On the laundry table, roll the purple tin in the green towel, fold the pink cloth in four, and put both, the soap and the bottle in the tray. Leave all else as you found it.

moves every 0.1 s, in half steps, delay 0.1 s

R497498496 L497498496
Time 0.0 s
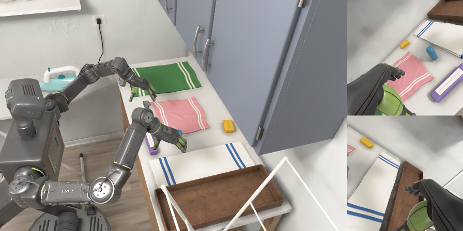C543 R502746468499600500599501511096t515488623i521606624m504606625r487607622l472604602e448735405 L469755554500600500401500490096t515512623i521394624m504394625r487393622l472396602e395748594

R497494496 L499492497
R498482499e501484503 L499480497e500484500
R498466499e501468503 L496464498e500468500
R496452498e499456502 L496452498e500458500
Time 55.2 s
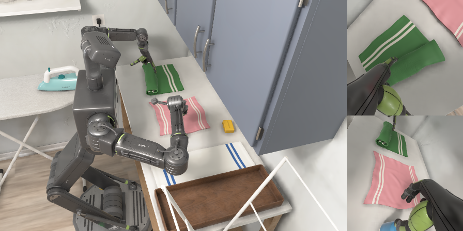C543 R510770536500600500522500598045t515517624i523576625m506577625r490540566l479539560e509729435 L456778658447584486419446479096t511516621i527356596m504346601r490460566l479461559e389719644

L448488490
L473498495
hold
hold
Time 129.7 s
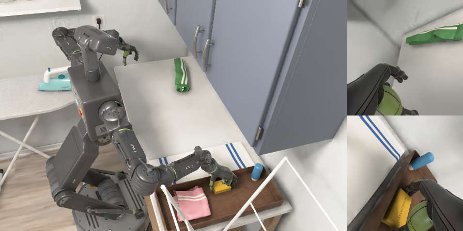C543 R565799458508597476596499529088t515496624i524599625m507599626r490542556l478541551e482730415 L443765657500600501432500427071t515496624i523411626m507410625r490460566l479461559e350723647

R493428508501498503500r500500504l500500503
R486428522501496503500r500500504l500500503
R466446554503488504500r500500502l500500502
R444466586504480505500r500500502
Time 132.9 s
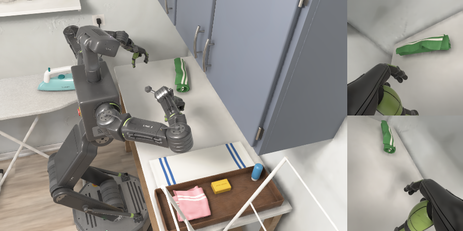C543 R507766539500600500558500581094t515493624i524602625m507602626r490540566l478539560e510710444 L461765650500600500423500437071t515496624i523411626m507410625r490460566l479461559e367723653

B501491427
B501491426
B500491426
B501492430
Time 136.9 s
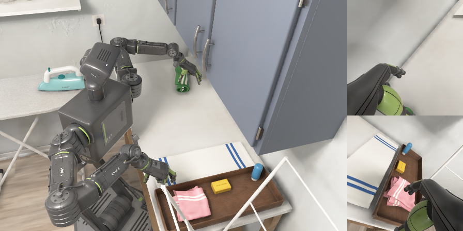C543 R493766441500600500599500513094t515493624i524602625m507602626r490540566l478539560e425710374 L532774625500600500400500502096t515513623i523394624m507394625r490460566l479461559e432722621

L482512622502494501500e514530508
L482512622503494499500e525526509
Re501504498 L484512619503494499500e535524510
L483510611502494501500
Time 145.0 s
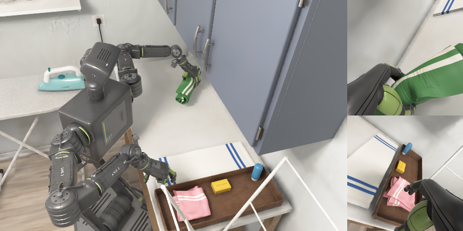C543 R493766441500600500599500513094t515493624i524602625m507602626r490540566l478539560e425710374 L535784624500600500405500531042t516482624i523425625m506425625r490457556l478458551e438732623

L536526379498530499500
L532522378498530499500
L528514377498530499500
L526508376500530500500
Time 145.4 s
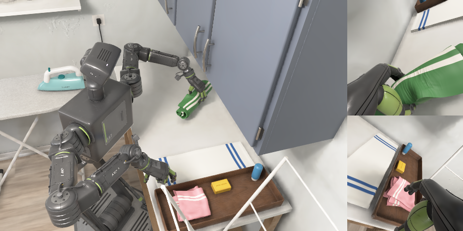C543 R493766441500600500599500513094t515493624i524602625m507602626r490540566l478539560e425710374 L543790597500600500415500552042t516482624i523426625m506425625r490457556l478458551e449731625

L523500374500528500500
L520492374500526500500e577498496
L518486374500524500500e585502489
L518482374498522499500
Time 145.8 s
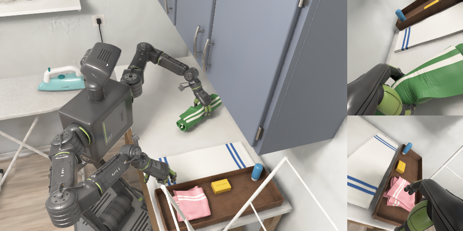C543 R493767441500600500599500513094t515493624i524602625m507602626r490540566l478539560e425710374 L549790569500600501427499569042t516482624i523426625m506425625r490457556l478458551e466730624

L516480374498520499500
L515478376501520498500
L516476377501520498500
L517478375500518500500
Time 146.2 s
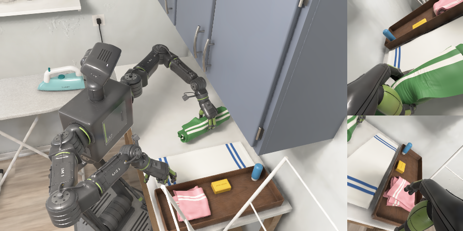C543 R494766441500600500599500513094t515493624i524602625m507602626r490540566l478539560e425710374 L553787541500600501439499579042t516482624i523426625m506425625r490457556l478458551e488729619

L517478375498516499500
L517478375498514499500
Re500498500 L519478376500514500500e592486413
L521480377501514498500e585482405
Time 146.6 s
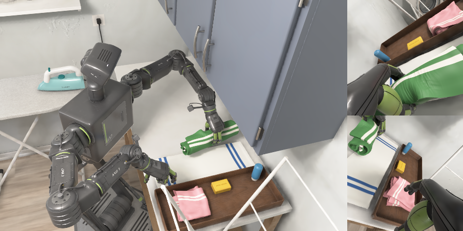C543 R494767441500600500599500513094t515493624i524602625m507602626r490540566l478539560e425710374 L558783513500600500449499586042t516482624i523426625m506425625r490457556l478458551e510728604

L522482375499514497500e577484396
L523486374498512499500
L525486375498512499500
L525488375499512497500
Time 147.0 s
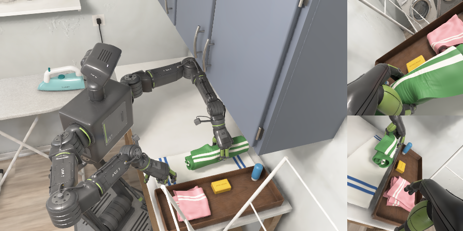C543 R494767441500600500599500513094t515493624i524602625m507602626r490540566l478539560e425710374 L563781485500600501458499591042t516482624i523426625m506425625r490457556l478458551e527725582

L526492376499510497500
L528494377498510499500
L528496381498510499500e516510370
L527496383499510497500e503508368
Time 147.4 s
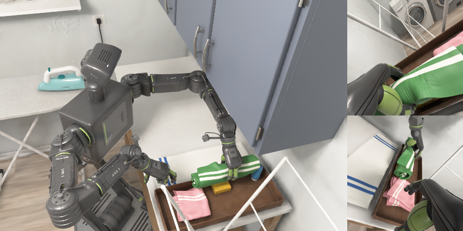C543 R494767441500600500599500513094t515493624i524602625m507602626r490540566l478539560e425710374 L570780458500600500465499594042t516482624i523426625m506425625r490457556l478458551e535726555

L522496405499508497500e496512386
L516496433498506499500e489512419
L509496466
L503496490
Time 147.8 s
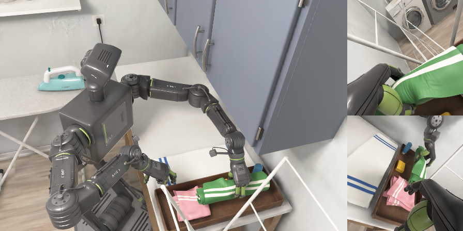C543 R493767440500600500599500513094t515493624i524602625m507602626r490540566l478539560e425710374 L574780439500600501471499596041t516482624i523426625m506425625r490457556l478458551e535728531

hold
hold
hold
hold
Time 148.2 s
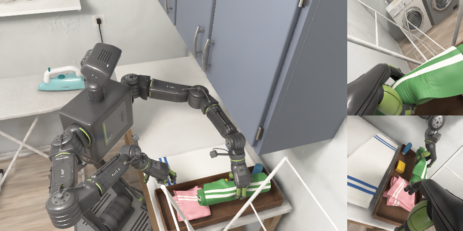C543 R493766441500600500599500513094t515493624i524602625m507602626r490540566l478539560e425710374 L574780438500600500470500596041t516482624i523426625m506425625r490457556l478458551e534728529

hold
L497494505
hold
hold
L498496504
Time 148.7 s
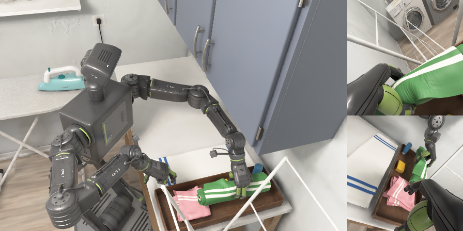C543 R493767441500600500599500513094t515493624i524602625m507602626r490540566l478539560e425710374 L574780439500600500470500596041t516482624i523426625m506425625r490457556l478458551e535728530

hold
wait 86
L519504508
L538514514500498500500
L540530515500496500500
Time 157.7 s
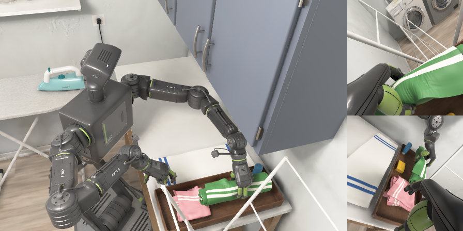C543 R493766441500600500599500513094t515493624i524602625m507602626r490540566l478539560e425710374 L577781440500600500470500595041t516482624i523426625m506425625r490457556l478458551e534729529

L532544513
L517554507498498499500
L503552504
L498540504
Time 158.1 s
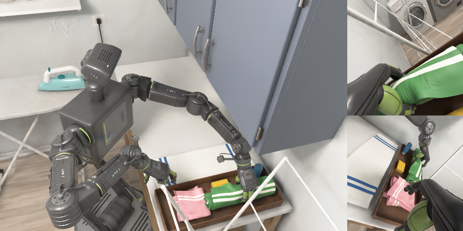C543 R494767441500600500599500513094t515493624i524602625m507602626r490540566l478539560e425710374 L583793441500600500468500595041t516482624i523426625m506425625r490457556l478458551e533735526

L497524501
L497510501
hold
hold
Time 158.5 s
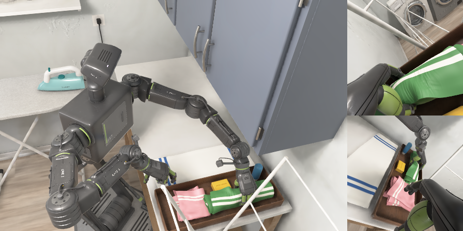C543 R493767441500600500599500513094t515493624i524602625m507602626r490540566l478539560e425710374 L583798441500600500468500595041t516482624i523426625m506425625r490457556l478458551e533739525

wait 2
L499498502
L501500503
L501502503
L503502504
hold
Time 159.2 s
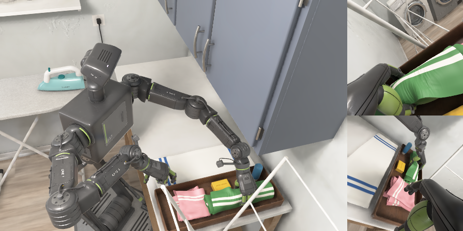C543 R493767441500600500599500513094t515493624i524602625m507602626r490540566l478539560e425710374 L584799441500600500468500595041t516482624i523426625m506425625r490457556l478458551e532740524

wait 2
L498500504t501476494i499512498m500511497l500501501
L498498504t499489498i500502500m500503499r500501502l501502502
L498496504t499505500i501492500m500493500r500502507l501501505
L498494504t499510500i501489500m500490500r500502509l501502505
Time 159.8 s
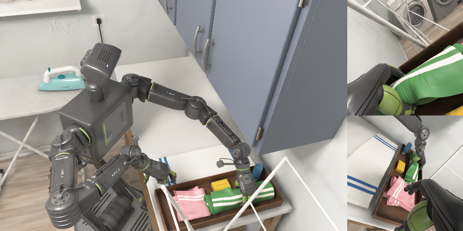C543 R493767441500600500599500513094t515493624i524602625m507602626r490540566l478539560e425710374 L584799441500600500468500595042t516482624i523425625m506424625r490458556l478459552e532740524

Lt499511500i500489500m500490500r500501508
L499494502t499509500i500494500r500500506l500500502
Lt499503500i500499500m500498500l500500502
L496490503m500501500r499500503
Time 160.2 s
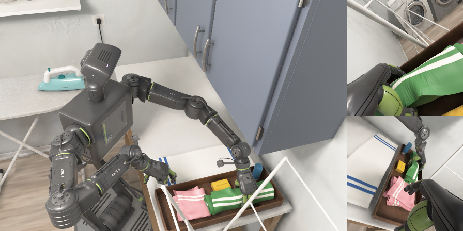C543 R493767441500600500599500513094t515493624i524602625m507602626r490540566l478539560e425710374 L584798442500600500468500595064t515492624i524413625m506413625r490460566l479461557e532740524

L496470503t500498500l500500502
L498448504t500499500r499500500e505470503
L497432501r500500498e505460498
L492428502500502500500l501501501e505462503
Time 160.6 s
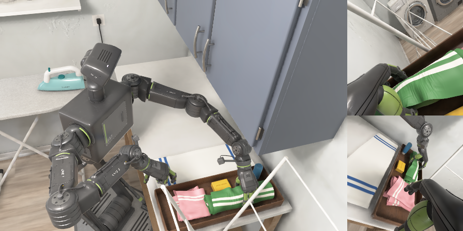C543 R494767441500600500599500513094t515493624i524602625m507602626r490540566l478539560e425710374 L584793442500600500468500595064t515493624i524414625m506414625r489460569l478460559e533736525

L474436511500506500500e510466524
L453450520502512501500
L428460527500520500500
L412472532499524502500
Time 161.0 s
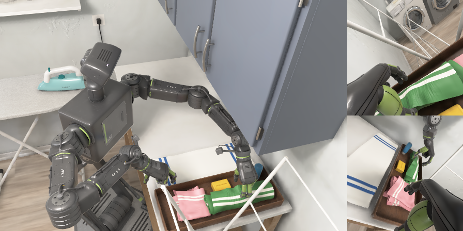C543 R493767440500600500599500513094t515493624i524602625m507602626r490540566l478539560e425710374 L579779443501600500473500596064t515493624i524414625m506414625r490460567l479461560e535728532

L426480528499522502500
Re501500503 L449486518500516500500e501490528
L475494509
L492498502
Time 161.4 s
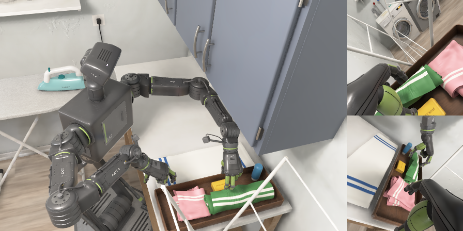C543 R493766441500600500599500513094t515493624i524602625m507602626r490540566l478539560e425710374 L564774448501600500488501599064t515493624i524414625m506414625r490460567l479461560e536726543

L497498501501500503500
hold
hold
hold
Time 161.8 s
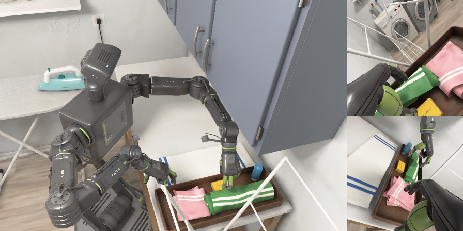C543 R494767441500600500599500513094t515493624i524602625m507602626r490540566l478539560e425710374 L563775449500600500489500599064t515493624i524414625m506414625r490460567l479461560e536726544

hold
hold
hold
hold
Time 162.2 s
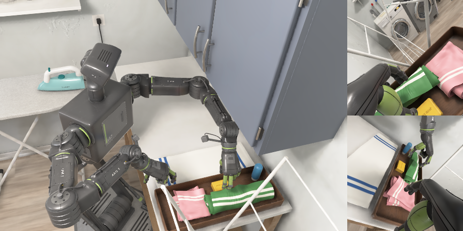C543 R493766441500600500599500513094t515493624i524602625m507602626r490540566l478539560e425710374 L563774449500600500489500599064t515493624i524414625m506414625r490460567l479461560e536726544

hold
hold
hold
hold
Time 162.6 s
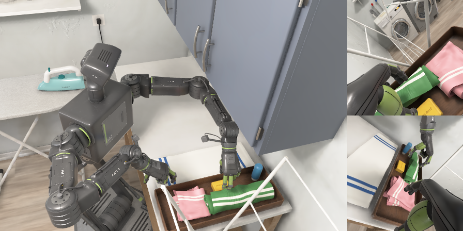C543 R493767441500600500599500513094t515493624i524602625m507602626r490540566l478539560e425710374 L563775449500600500489500599064t515493624i524414625m506414625r490460567l479461560e536726544

done
